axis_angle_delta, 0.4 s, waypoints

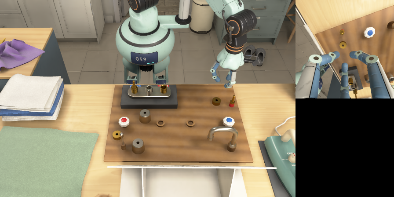R 445 330 1013, -2 -2 -100, 67 -74 1, 30, tips 0 -24 146, 20 11 146, -20 11 146. Base. Camera 1221 68 1738, -68 -3 -73, -2 100 -3

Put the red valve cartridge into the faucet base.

position: 0.5 5.1 -5.4; rotation: 0.83 -0.56 0.00 1.0; gripper: 3.1; thumb: 0.0 0.0 0.0; index: 0.1 0.0 -0.1; middle: 0.0 0.0 0.0
base: 0.0 0.0 0.0
